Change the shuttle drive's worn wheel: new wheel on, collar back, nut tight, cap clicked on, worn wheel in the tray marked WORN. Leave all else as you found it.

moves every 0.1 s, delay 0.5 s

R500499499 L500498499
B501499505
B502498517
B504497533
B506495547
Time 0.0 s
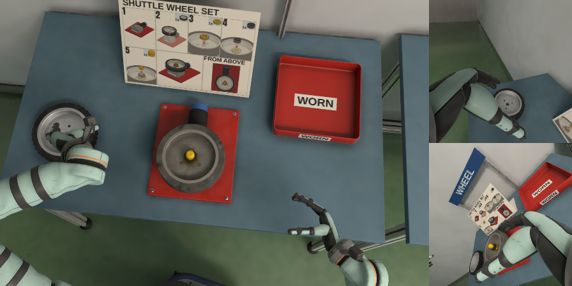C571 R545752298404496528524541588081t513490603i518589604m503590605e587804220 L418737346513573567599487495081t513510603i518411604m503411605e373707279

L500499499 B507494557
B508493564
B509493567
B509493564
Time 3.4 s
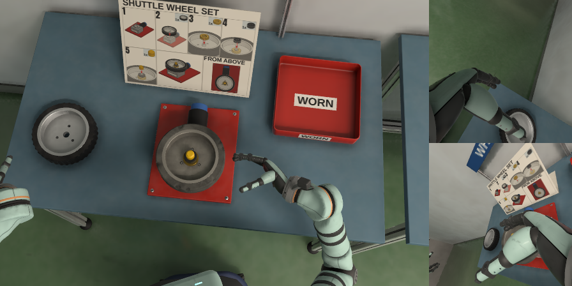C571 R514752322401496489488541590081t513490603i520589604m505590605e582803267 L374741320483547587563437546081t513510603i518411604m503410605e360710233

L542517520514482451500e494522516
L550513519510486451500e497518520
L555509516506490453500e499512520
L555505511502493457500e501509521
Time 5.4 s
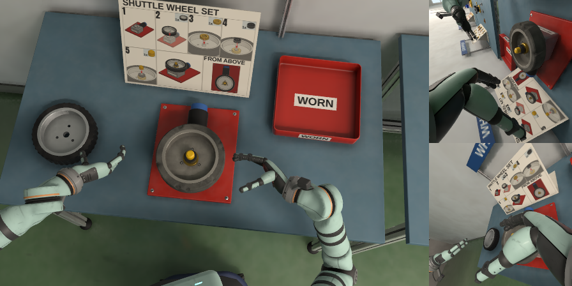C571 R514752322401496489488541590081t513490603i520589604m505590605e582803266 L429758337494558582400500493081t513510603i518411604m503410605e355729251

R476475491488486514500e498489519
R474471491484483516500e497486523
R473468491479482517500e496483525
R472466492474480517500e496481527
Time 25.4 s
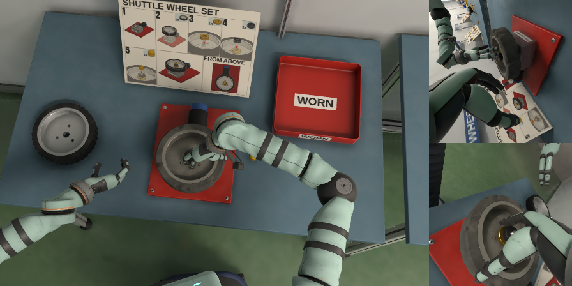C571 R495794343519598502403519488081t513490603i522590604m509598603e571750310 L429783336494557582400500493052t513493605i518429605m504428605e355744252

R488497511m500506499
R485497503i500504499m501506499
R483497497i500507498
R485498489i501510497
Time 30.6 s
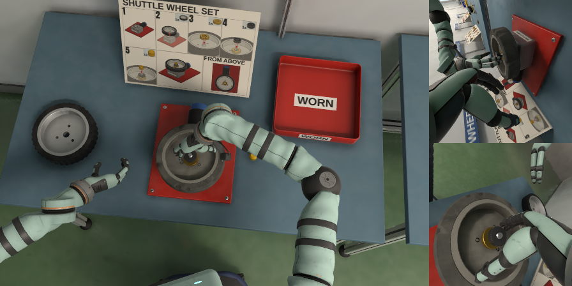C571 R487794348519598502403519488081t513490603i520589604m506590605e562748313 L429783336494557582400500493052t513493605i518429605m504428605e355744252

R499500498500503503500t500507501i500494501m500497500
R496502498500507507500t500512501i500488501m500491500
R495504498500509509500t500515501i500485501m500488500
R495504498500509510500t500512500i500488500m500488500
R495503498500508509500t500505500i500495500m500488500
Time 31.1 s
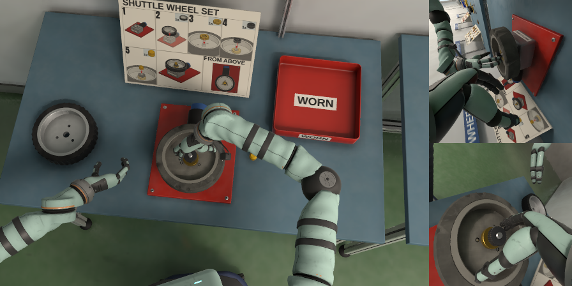C571 R487793348519598502403519488081t513490603i520589604m506590605e562748313 L429783337494557582400500493052t513493605i518429605m504428605e355744252

R496502498500509507500t500504500i500497500m500495500
R498501498500517505500m500496500
R500500498500525502500t500507500i500497500m500499500
R501498498500532501500t500501500i500499500m500498500
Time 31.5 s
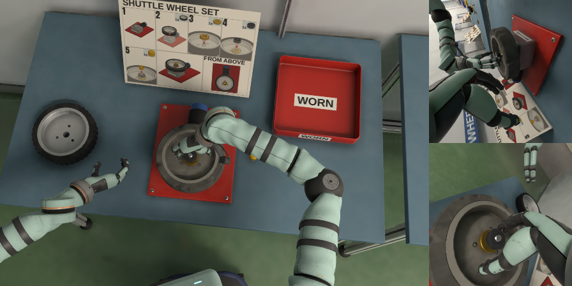C571 R484795348511599500401511497067t513501605i520578605m506582605e564751312 L429783336494557582400500493052t513493605i518429605m504428605e355744252

R501498499500536501500
R501498499500539500500
R500498499500541500500
R500498499500540501500t500499500
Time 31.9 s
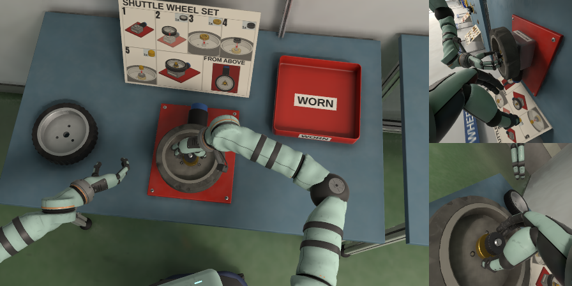C571 R482797348500600499401500516052t513507605i520571605m506573605e569755310 L429783337494557582400500493052t513493605i518429605m504428605e355744252

R500498499500537501500
R500498499501533500500
R501499499500528499500t500502500i500497500m500497500
R501499499500517499500t500508500i500492500m500491500
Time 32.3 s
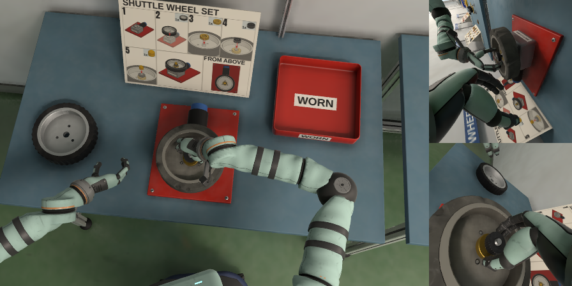C571 R482797347500600499423501564049t513509605i520570605m506571605e571750310 L429783336494557582400500493052t513493605i518429605m504428605e355744252

Rt500512500i500488500m500488500
R501499499500501500500t500511500i500488500m500488500
Rt500506500i500494500m500494500
Rt500504499i500498499m500498499
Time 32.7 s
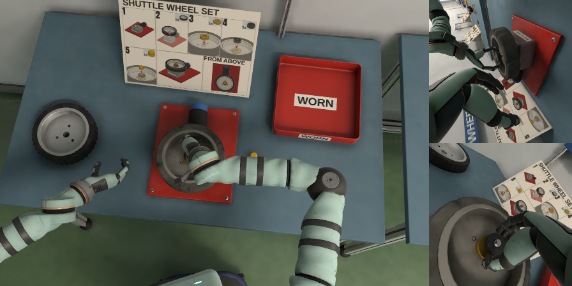C571 R482797348499600500470500595050t513508605i520570605m506571605e564748313 L429783337494557582400500493052t513493605i518429605m504428605e355744252

Rt501513497i499495498m500495497
R501499498500498500500t502521494i499491497m499491496
R501499498500488500500t502521494i499490497m499490496
R501498499500478500500t502522494i499488497m500488496
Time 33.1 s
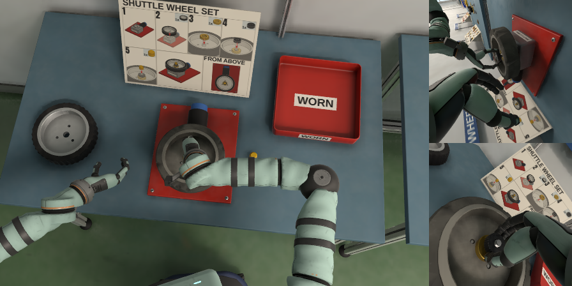C571 R482797348500600500485500599033t513516605i520561606m506561606e560747314 L428783337494557582400500493052t513493605i518429605m504428605e355744252

R501498499500470500500t501521494
R502498499500465500500
R502499499500465500500
R501499499501466500500
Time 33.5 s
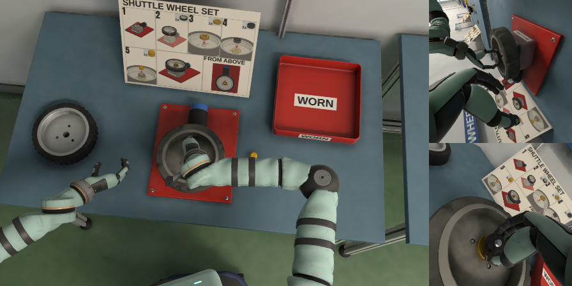C571 R482797347500600500481500598031t513518604i520561605m505561605e560747314 L428783336494557582400500493052t513493605i518429605m504428605e355744252

R501498499500469500500
R502498499500474501500
R502495499500485501500
R501491499500495500500
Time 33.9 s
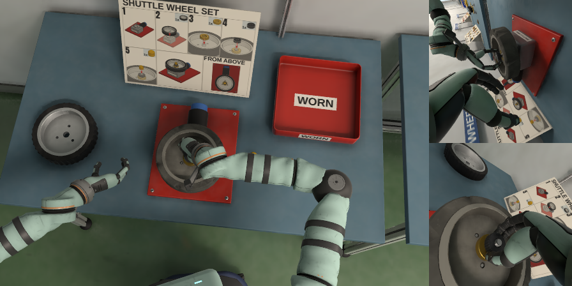C571 R482797348500600500438501579030t513518604i521560605m506561605e568749311 L429783337494557582400500493052t513493605i518429605m504428605e355744252

R501486498
R502482498
R501481499
R501483499t503521494
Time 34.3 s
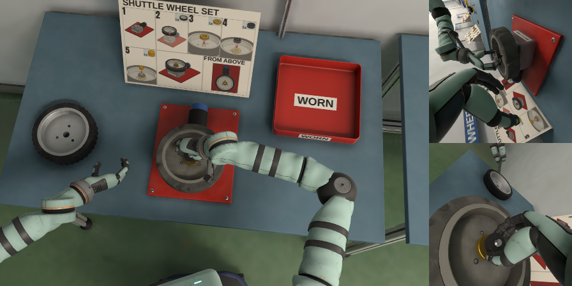C571 R482797348499600500411500546030t512518604i521560605m506561605e571751310 L428783337494557582400500493052t513493605i518429605m504428605e355744252

R501489499
hold
hold
hold
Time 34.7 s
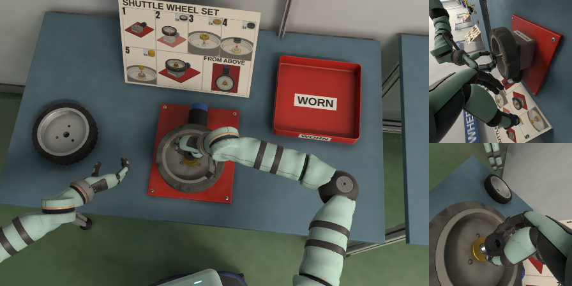C571 R482791348500600500410500544030t512518604i521560605m506561605e572748310 L428783337494557582400500493052t513493605i518429605m504428605e355744252

hold
hold
hold
hold
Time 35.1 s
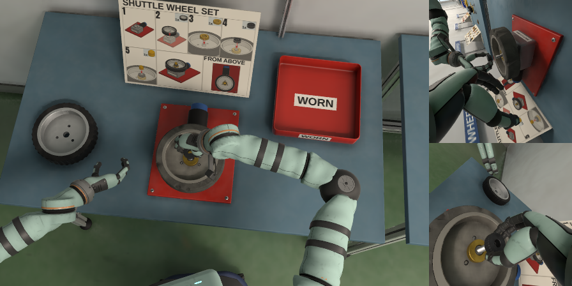C571 R482788348500600500410500544030t513518604i521560605m506560605e572745311 L429783337494557582400500493052t513493605i518429605m504428605e355744252

R515499497500501500500t503520495i497488498m499489497
R531499494t503519495i497489498m499490497
R544499492500502500500t502518495
R553499490500503500500m500491497
R556500490500503500500t501517496i499490498
R556501490499503499500t500517496
R555504490499503499500
R551510491m500492498
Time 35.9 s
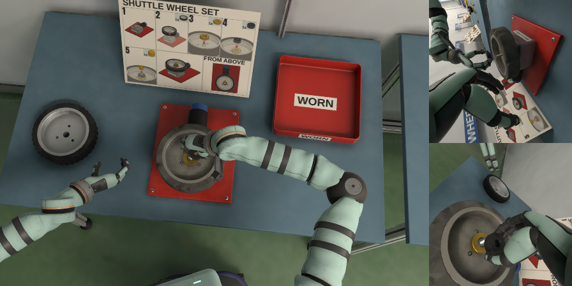C571 R488788347500600500411500545031t514517604i520561605m505560605e577745308 L428783337494557582400500493052t513493605i518429605m504428605e355744252

R538526494500501500500
R523542496500501500500
R510550498499501499500e501522497
R502552499e495525503
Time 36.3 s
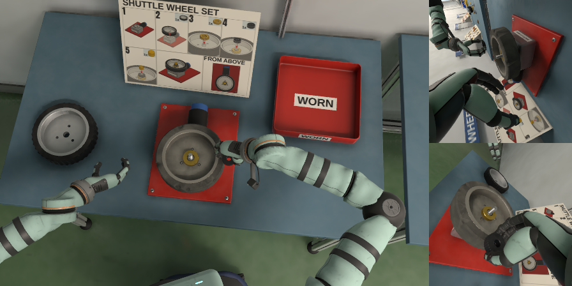C571 R512788342499600500413500549031t514517604i520560605m505560605e596743295 L429783336494557582400500493052t513493605i518429605m504428605e355744252

R500550499
R500544498
R500531498
R500519499
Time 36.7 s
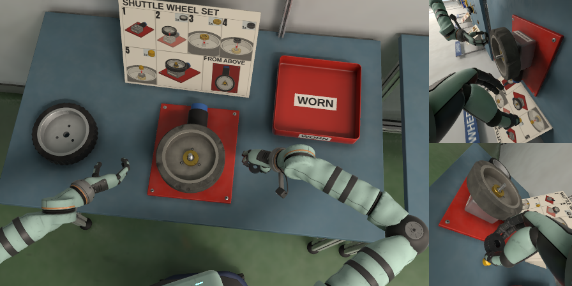C571 R529800340499600500414499551031t513517604i520560605m505560605e606746284 L429783336494557582400500493052t513493605i518429605m504428605e355744252

R500510499
R499503499t500513497i499493498m500494498
Rt500504500i500498500m500498500
Rt501500500i500501500m500501500
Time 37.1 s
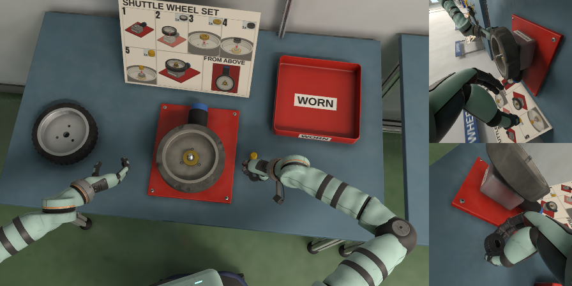C571 R530823340500600499414501552031t513517604i520560605m505560606e604757285 L429783337494557582400500493052t513493605i518429605m504428605e355744252

Rt500499500i500502500m500502500
Rt500499500i500503500m500503500
R500499499t500499500i500503500m500503500
Rt500495500i500506500m500507500
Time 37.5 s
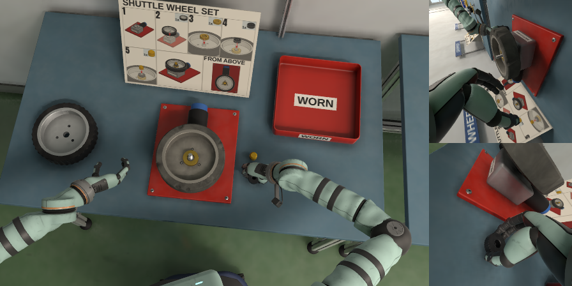C571 R530829340500600499414500552031t513516604i520560605m505560605e603761285 L429783336494557582400500493052t513493605i518429605m504428605e355744252

Rt500492500i500507500m500510500
Rm500510500
hold
Ri500503500m501507500
hold
R500492499t500501500
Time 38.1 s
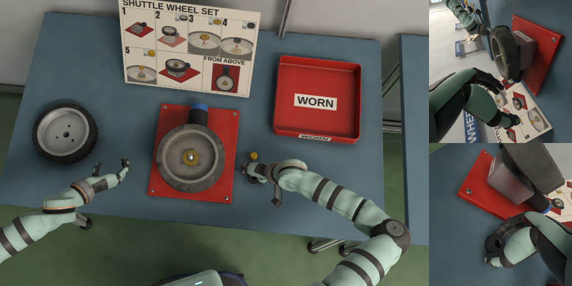C571 R530829340500600499414501552038t513513605i520564605m505564605e603761285 L429783336494557582400500493052t513493605i518429605m504428605e355744252

R500479499m500501500
R500465499t500499500i500502500m500499500
R501454499m500498500
R501449499m500498500
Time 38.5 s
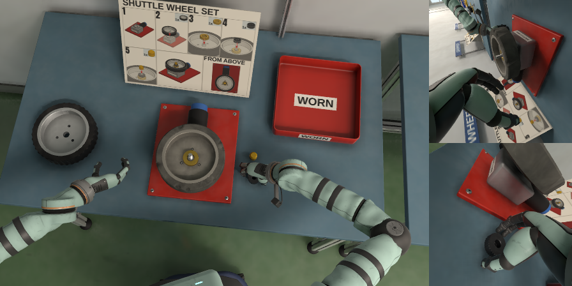C571 R530829340500600499414500552052t513506605i520570605m505573605e603761285 L429783336494557582400500493052t513493605i518429605m504428605e355744252

R500447499
R494447500
R485451502500501500500
R471463504
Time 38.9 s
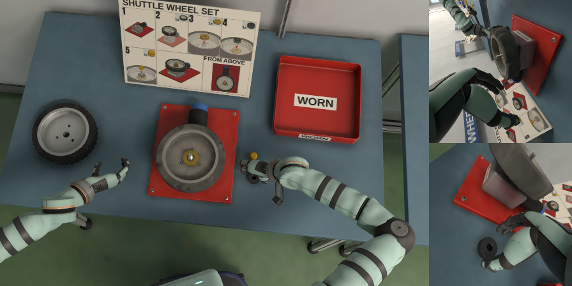C571 R530821340500600500414500552055t513507605i520572605m506576605e604756284 L429783337494557582400500493052t513493605i518429605m504428605e355744252

R457480506500502501500
R449492508500503501500
R447497508500503500500
R447498508501503500500
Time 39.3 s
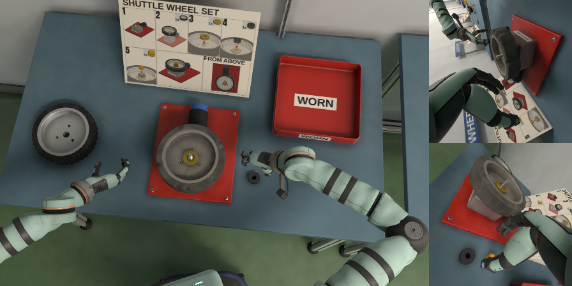C571 R529798340500600500414500552056t513506605i520573605m506574605e606744284 L429783336494557582400500493052t513493605i518429605m504428605e355744252

R447498507501503501500
R452504506501502501500
R462514505501502501500
R477520503
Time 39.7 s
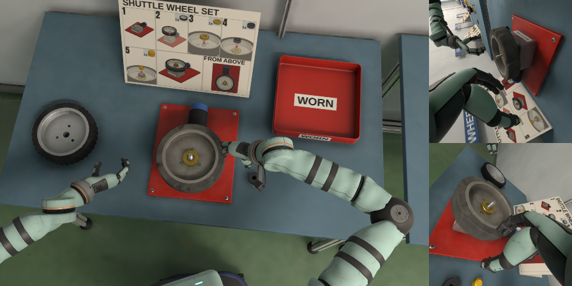C571 R512788343500600499416500554056t513506605i520573605m506574605e596742296 L429783337494557582400500493052t513493605i518429605m504428605e355744252

R492523501
R499522499
R501518499
R501512499t500505500i500495500m500494500
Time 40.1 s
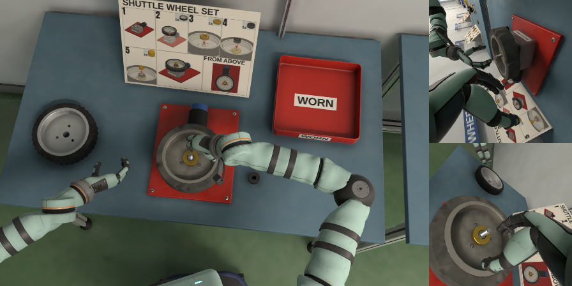C571 R489788347500600499418501558056t513506605i520573605m506574605e577745308 L429783337494557582400500493052t513493605i518429605m504428605e355744252

R501505499t500511500i500489500m500489500
R501501499t500511500i500488500m500488500
Rt500503500i500499500m500499500
Rt500508499i499498499m500499499
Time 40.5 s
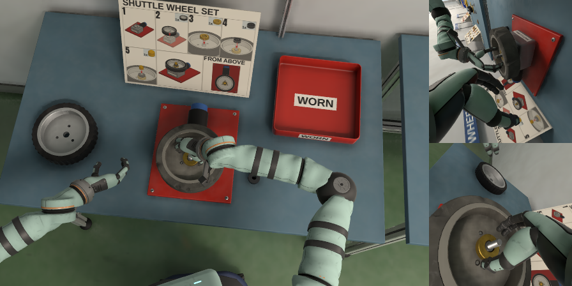C571 R482798348500600500419500559056t513506605i520573605m506574605e571751310 L429783337494557582400500493052t513493605i518429605m504428605e355744252

Rt501515497i499495499m499496498
Rt501517497i499492499m499493498
R501495499t501518496i499489498m500491498
R501490499t501517497
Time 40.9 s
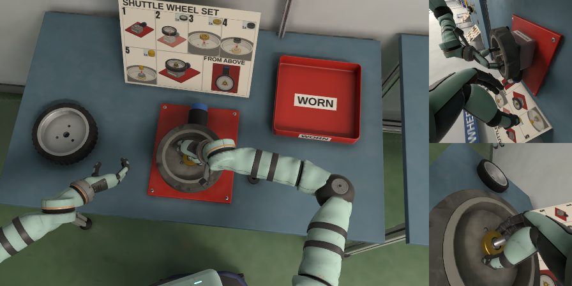C571 R482802348500600500419500559041t513512605i520566606m506566605e571754310 L429783336494557582400500493052t513493605i518429605m504428605e355744252

R500482499t501514498i499490499m500492499e499486503
R500473499t501512498i499492499m500494499e499481503
R504469497t501514498m500493499
R511471493t501517497i499491499
R522480487t501518496i499490498m500492498
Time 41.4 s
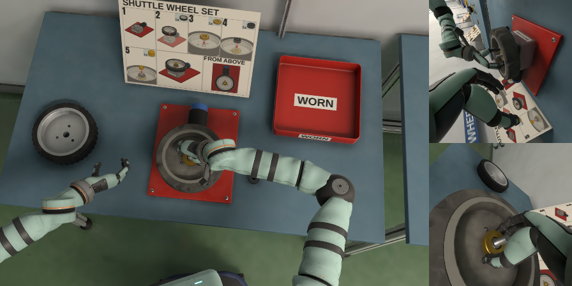C571 R482801348500600500419500559039t513514604i520566605m505566605e571753310 L429783337494557582400500493052t513493605i518429605m504428605e355744252

R535492479i499490499
R544499474
R547501473
R548501473
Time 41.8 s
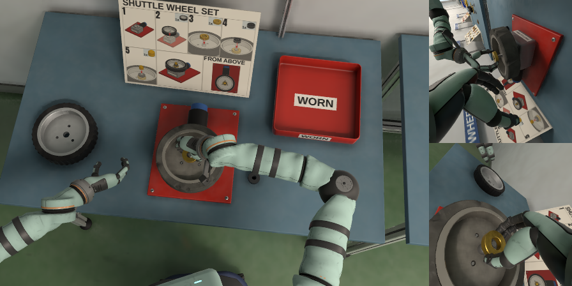C571 R483792348500600500419500559039t513513605i520565605m505565605e572746310 L428783337494557582400500493052t513493605i518429605m504428605e355744252

R547501473499500499500
R545505474
R542513475
R533525480
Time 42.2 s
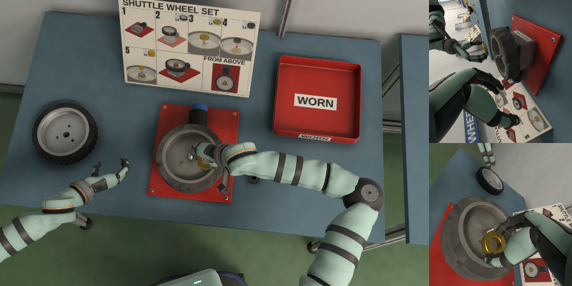C571 R496787339499600501419499559039t513514604i520565605m506565605e586742303 L429783337494557582400500493052t513493605i518429605m504428605e355744252

R519539488
R508548495
R502550498
R500548499
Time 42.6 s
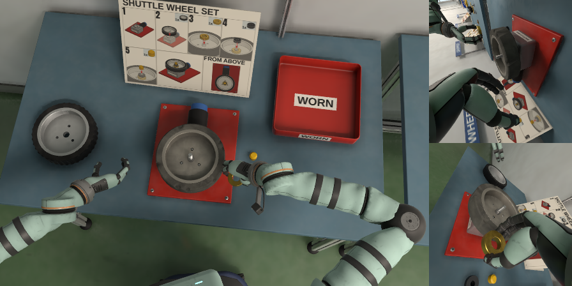C571 R517789328499600501419499559039t513514604i520565606m506565605e604739287 L429783336494557582400500493052t513493605i518429605m504428605e355744252

R500543499
R500534498
R500523498
R500513499
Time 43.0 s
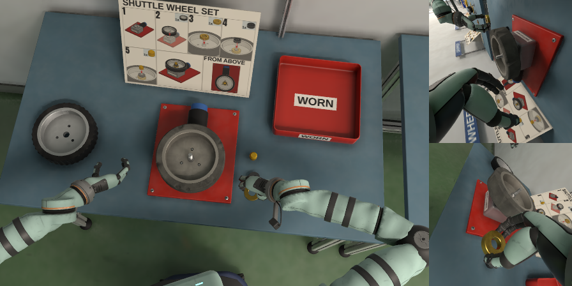C571 R526805322500600500419500559039t513514604i520565606m506565605e610744278 L429783336494557582400500493052t513493605i518429605m504428605e355744252

R500505499
R500501500t501509499i499495499m500496499
Rt499500500i500500501m500499500
R500498499t500499500i500501500m500501500
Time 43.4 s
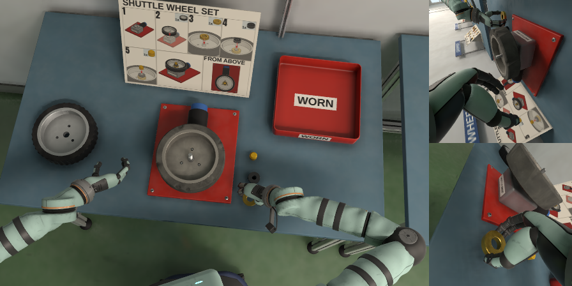C571 R527825322500600499419500559039t513514604i520565606m506565605e608757279 L429783337494557582400500493052t513493605i518429605m504428605e355744252

Rt500499500i500502500m500502500
Rt500499500i500502500m500502500
Rt500498500i500503500m500503500
Rt500492500i500507500m500507500
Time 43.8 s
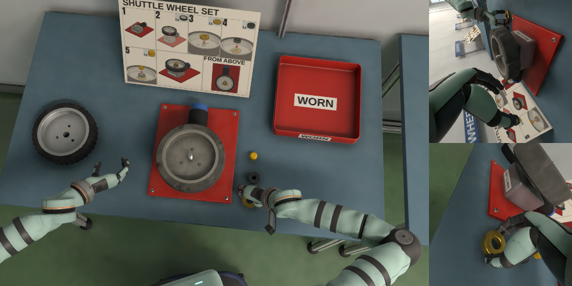C571 R526829322500600500419500559039t513514604i520565606m506565605e608760279 L429783336494557582400500493052t513493605i518429605m504428605e355744252

Rt500494500i500505499m500506500
hold
R500498500
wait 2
R500499499
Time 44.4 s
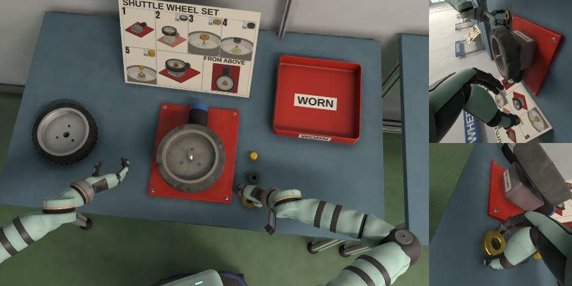C571 R526829322500600500419500559048t513509605i520570606m506569605e608760279 L429783336494557582400500493052t513493605i518429605m504428605e355744252

hold
R500497499 L501499499
R500486499 L506500500499500500500
R500473499t500501500i500499500 L510500502
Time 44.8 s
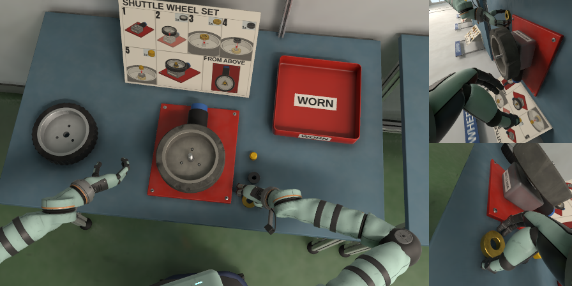C571 R526829322500600500419500559056t513505605i520573605m506573605e607760279 L429783337494557582400500493052t513493605i518429605m504428605e355744252

R500462499t500506500i500496500m500497500 L512501502498500500500
R501455499t500502500i500498500m500498500 L512502502498501500500
R501450499 L515502503498501500500
R500449499500499500500 L518502504497501500500
R497451501502498499500 L520503505497501500500
R494455505505496499500 L520503505497501500500
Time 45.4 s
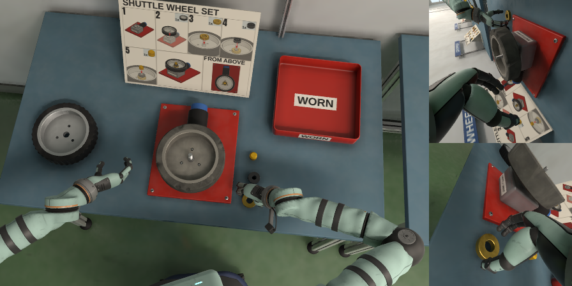C571 R526823322500600500419500559056t513505605i520573605m506573605e608756279 L431783337494558581400500493052t513493605i518429605m504428605e355746254

R491470508508493498500 L521503505497501499500
R488485511511490496500 L521503505497500499500
R486495513513489496500 L521503505497500500500
R486499513514489496500 L521503505497501500500
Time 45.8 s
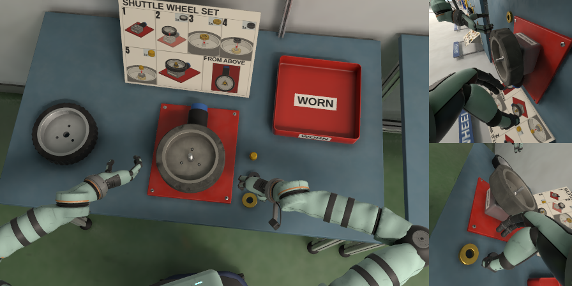C571 R526802322500600500419500559051t513508605i520571605m506571605e610742278 L438785339495561579400500494052t513493605i518429605m504428605e358750261

R486501512514490496500 L519503505497501500500
R486501512514490497500 L517503504498501500500
R486501511513489497500 L515503503498501500500
R487501511513489496500 L512504502
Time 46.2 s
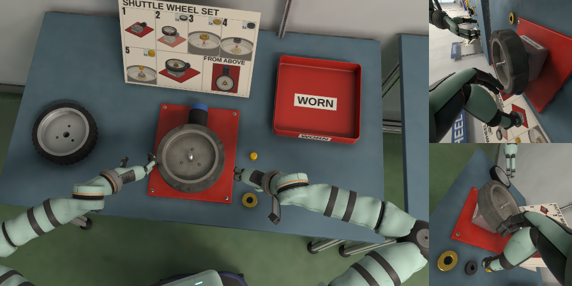C571 R523788327503599512413497550051t513507605i520571605m506571605e608737281 L447787342496565576400500495052t513493605i518429605m504428605e364755270

R487501512514490496500e490508511 L511504502499500499500
R486501512514490496500 L509505501498500499500
R486501512514489496500 L505506500
R487501513513489496500 L502507499
